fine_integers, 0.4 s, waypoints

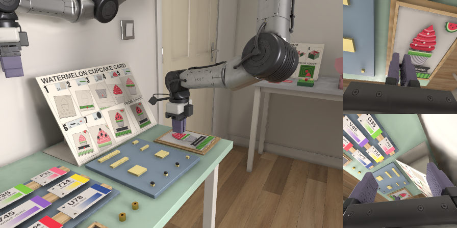R 659 -70 307, 0 0 -100, 0 -100 0, 94. L 194 34 64, 0 0 -100, -92 -38 0, 7. Base. Camera 706 719 417, -54 -77 -33, -82 57 0
65921,-7030,30735,31411,1,-8,9400,19418,3449,6421,26089,-17481,-13,729,0,0,0

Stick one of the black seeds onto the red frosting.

65928,-7017,30746,31417,2,1,9400,17527,-221,4468,26165,-17367,-13,0,-7,-18,2
